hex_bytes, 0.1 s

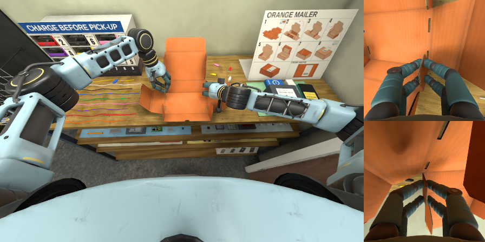R 131 450 432, -25 59 77, -97 -13 -21, 0, tips 19 -6 130, 19 9 131, -19 8 131, -19 -7 131. L -86 450 433, 25 96 -7, -97 25 -4, 0, tips 19 5 130, 19 -8 131, -19 -8 131, -19 6 130. Base. Camera 1354, 0 88 48, 100 0 0

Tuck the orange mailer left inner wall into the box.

800800800800800800F038007DD8028008238028008238038007E7803800800800800800800FF2800800800800800800800800800800800800800800800
